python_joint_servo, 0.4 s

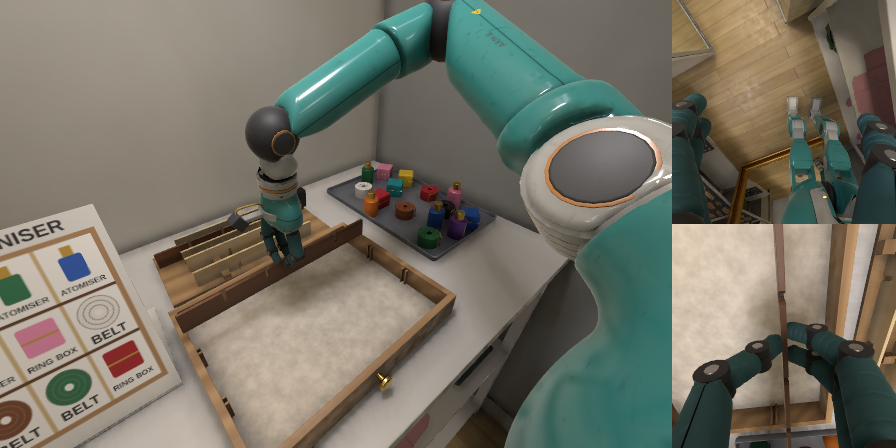R joints 54 114 -64 121 98 -66 84, 307 -480 951, 4 -6 -100, 51 -86 7, 0, tips 0 -8 145, 12 8 146, -12 8 146. L joints 100 64 -78 98 -75 90 -35, 466 201 1055, 0 0 -100, 0 -100 0, 126, tips 0 75 145, 12 -74 147, -12 -74 147. Torso joints 487. Base. Camera 278 -55 1323, -12 -80 -58, -99 17 -2
right.servo_j([0.944, 1.987, -1.115, 2.110, 1.702, -1.144, 1.457])
right.gripper.move(0.000)
right.move_thumb(0.000, -0.008, 0.145)
right.move_index(0.012, 0.008, 0.146)
right.move_middle(-0.012, 0.008, 0.146)
left.servo_j([1.751, 1.122, -1.370, 1.713, -1.316, 1.566, -0.609])
left.gripper.move(0.126)
left.move_thumb(0.000, 0.075, 0.145)
left.move_index(0.012, -0.074, 0.147)
left.move_middle(-0.012, -0.074, 0.147)
torso.move(0.487)
base.move(0.000, 0.000, 0.000)

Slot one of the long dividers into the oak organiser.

right.servo_j([0.920, 2.012, -1.125, 2.217, 1.656, -1.097, 1.541])
right.move_thumb(0.000, 0.015, 0.131)
right.move_index(0.012, -0.009, 0.138)
right.move_middle(-0.012, -0.009, 0.137)
left.servo_j([1.751, 1.123, -1.370, 1.714, -1.317, 1.566, -0.608])
